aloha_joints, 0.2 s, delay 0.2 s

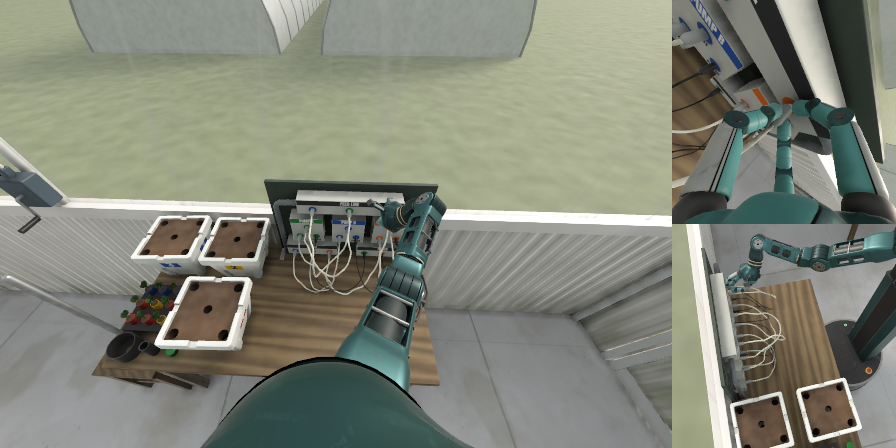R joints 34 50 52 42 -96 23, 686 -253 1112, 75 -6 -66, 26 -89 37, 16, tips 0 -12 154, 17 10 152, -15 9 153. Torso joints 833. Base. Camera 104 -7 1726, 67 -7 -74, -10 -100 0
[0.585, 0.866, 0.907, 0.726, -1.675, 0.403, 0.11, 0.000, -0.012, 0.154, 0.017, 0.010, 0.152, -0.015, 0.009, 0.153, 0.833, 0.000, 0.000, 0.000]

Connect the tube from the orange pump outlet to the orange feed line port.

[0.583, 0.878, 0.878, 0.727, -1.654, 0.388, 0.01, 0.000, 0.002, 0.147, 0.017, 0.010, 0.152, 0.002, -0.002, 0.143, 0.833, 0.000, 0.000, 0.000]
